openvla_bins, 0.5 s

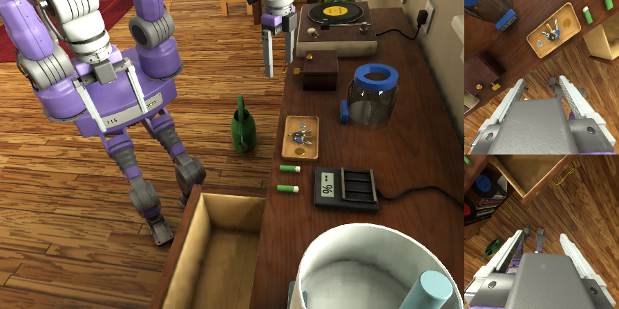R -227 -80 666, 12 71 69, -83 46 -32, 80. L 121 -231 829, 12 71 69, -66 58 -48, 75. Camera 1314, -12 -71 -69

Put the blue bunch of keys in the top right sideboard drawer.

81 136 128 128 128 128 255 165 184 106 119 81 82 239
